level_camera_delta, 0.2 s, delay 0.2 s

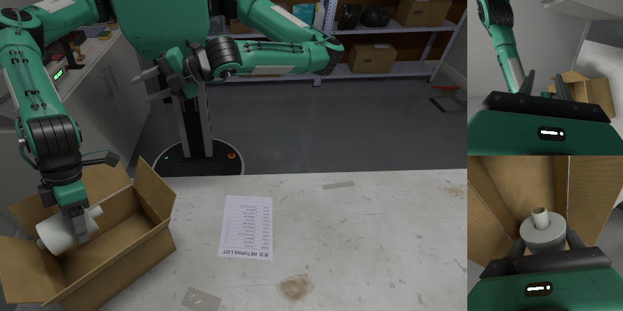R -353 496 316, -8 95 -29, 66 -16 -73, 75. L -228 323 585, -94 33 -5, 33 94 -4, 43. Camera 698, -2 69 73, 100 3 0

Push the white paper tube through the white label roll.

R499565501500500500490 L500500500500500500500
